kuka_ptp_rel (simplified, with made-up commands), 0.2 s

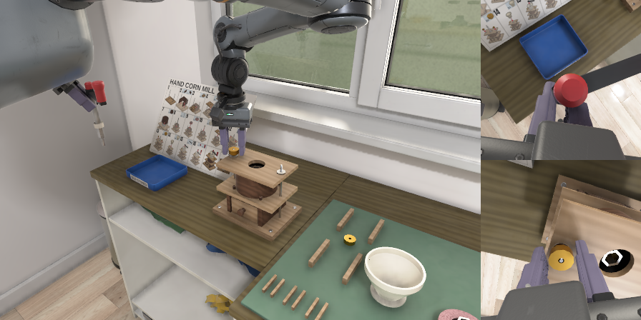R joints 75 37 -98 97 -74 -14 142, 453 -190 956, 0 0 -100, 12 -99 0, 34. L joints 79 71 -99 115 -41 3 65, 453 239 1044, 23 -52 -82, -91 -42 0, 15. Torso joints 638. Base. Camera -299 -462 1366, 83 28 -49, 30 -95 -3

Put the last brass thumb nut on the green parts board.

R: PTP_REL {A1 -0.06, A2 0.13, A3 0.06, A4 0.13, A5 -0.02, A6 -0.01, A7 0.42}
R: GRIP(0.0)
L: GRIP(0.0)
